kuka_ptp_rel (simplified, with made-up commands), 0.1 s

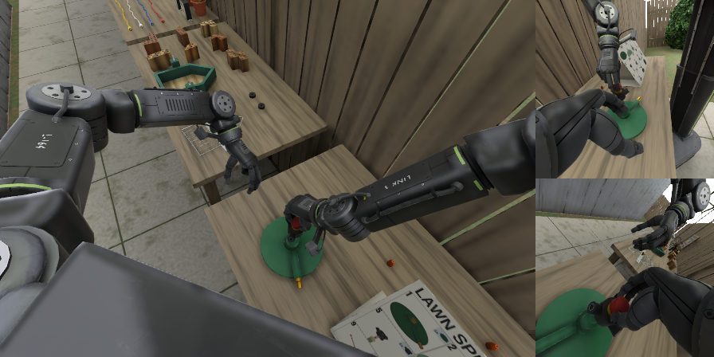R joints 99 7 -143 114 7 -31 107, 384 41 188, 1 1 -100, 50 87 1, 22, tips 13 19 104, 20 53 105, 5 54 105, -8 35 47, -18 35 43. L joints 74 47 -103 77 132 -76 -68, 419 210 225, -51 4 -86, 8 100 0, 53, tips 13 -6 105, 20 -72 105, 5 -72 105, -8 -34 55, -18 -33 50. Torso joints 911. Base. Camera 121 27 769, 52 18 -83, 33 -94 0

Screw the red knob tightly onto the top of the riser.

R: PTP_REL {A1 -5.86, A2 1.55, A3 5.98, A4 0.13, A5 3.91, A6 -11.57, A7 0.70}
R: GRIP(6.7)
L: PTP_REL {A1 -0.04, A2 0.05, A3 0.00, A4 -0.01, A5 0.00, A6 0.00, A7 -0.08}
L: GRIP(53.4)
